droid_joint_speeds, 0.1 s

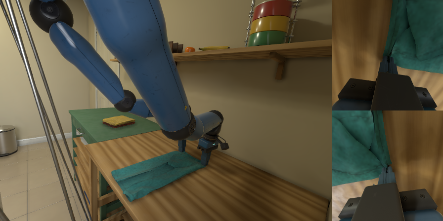R joints -13 33 56 4 -88 -75, 614 -75 17, 1 8 -100, 100 -3 1, 3. L joints -13 35 54 4 -87 -80, 619 80 17, 0 -7 -100, -100 4 0, 5. Torso joints 700. Base. Camera 6 -446 397, 65 73 -21, 75 -65 8

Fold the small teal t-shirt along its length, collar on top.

[0.00, -0.04, 0.07, 0.00, -0.02, 0.01, 0.94, 0.00, -0.05, 0.09, 0.00, -0.04, 0.00, 0.94, 0.000, 0.000, 0.000, 0.00]
